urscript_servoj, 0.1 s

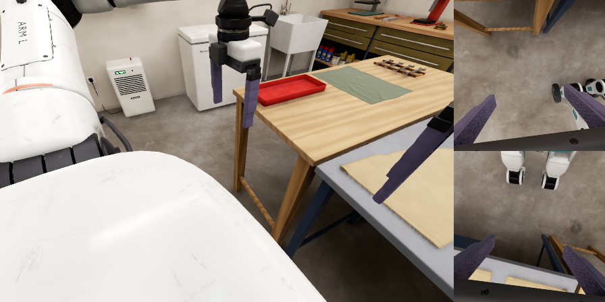R joints 117 11 -86 92 -63 98 -96, 373 13 1105, 0 0 -100, 0 100 0, 128. L joints -4 113 14 106 115 -92 21, 365 436 1056, 0 0 -100, 0 -100 0, 128. Torso joints 347. Base. Head 57 43. Camera 115 70 1321, 40 62 -68, 84 -54 0
servoj([2.0459, 0.1880, -1.4977, 1.6021, -1.0952, 1.7055, -1.6767]) # right
rq_move(0) # right
servoj([-0.0761, 1.9771, 0.2483, 1.8561, 2.0059, -1.6088, 0.3600]) # left
rq_move(0) # left
set_torso([0.347])
set_base([0.000, 0.000, 0.0000])
set_head([0.9992, 0.7498])

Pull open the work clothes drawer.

servoj([2.0467, 0.1865, -1.4980, 1.6015, -1.0949, 1.7067, -1.6761]) # right
servoj([-0.0689, 1.9722, 0.2455, 1.8593, 2.0027, -1.6093, 0.3614]) # left
set_base([0.000, 0.000, -0.1183])
